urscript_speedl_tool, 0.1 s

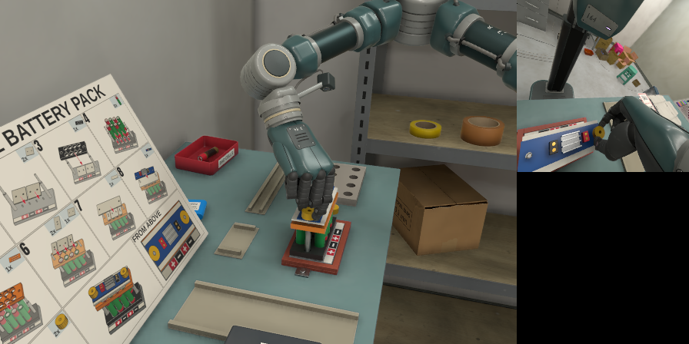R 82 414 719, 0 100 2, 51 1 -86, 8, tips 14 30 124, 16 62 125, 7 44 66, -10 40 58, -21 39 53. Base. Camera 517, 0 44 90, 100 0 0

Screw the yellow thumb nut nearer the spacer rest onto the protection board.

speedl(in_tool([0.000, 0.000, 0.000, -0.01, -0.01, 2.09]), a=5)
rq_move(255)
set_thumb([0.000, 0.000, 0.000])
set_index([0.000, 0.000, 0.000])
set_middle([0.000, 0.000, 0.000])
set_ring([0.000, 0.000, 0.000])
set_little([0.000, 0.000, 0.000])
set_base([0.000, 0.000, 0.00])
